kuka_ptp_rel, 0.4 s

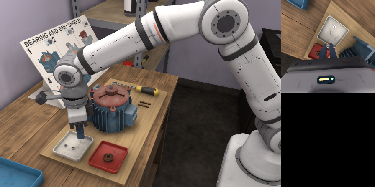R joints -25 35 86 0 60 -19, 599 256 94, -1 0 -100, 70 -71 0, 9. Torso joints 395. Camera 227 622 602, 35 -74 -57, -89 -46 5

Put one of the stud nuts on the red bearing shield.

PTP_REL {A1 1.68, A2 -5.59, A3 1.14, A4 0.37, A5 4.32, A6 -47.90}
GRIP(0.0)
